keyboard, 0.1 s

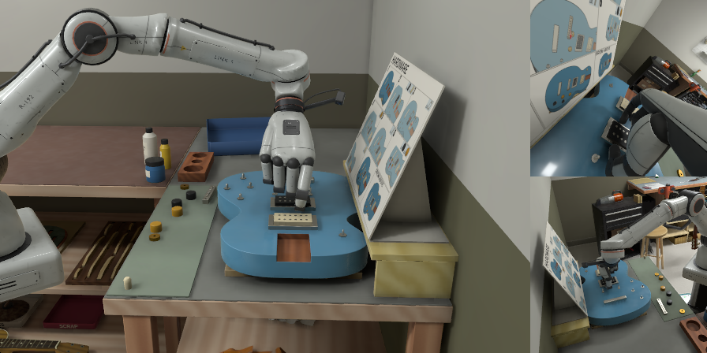R 70 447 1024, 0 100 1, -3 1 -100, 31, tips 21 30 159, 23 100 157, 9 64 89, -15 61 79, -32 59 72. Base. Camera 512, 0 35 94, 100 0 0

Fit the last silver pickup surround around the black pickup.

> a1 r6 x3 thumb -2 3 -6 index 0 -5 0 middle 0 -2 16 ring 0 -4 14 little 1 -4 12
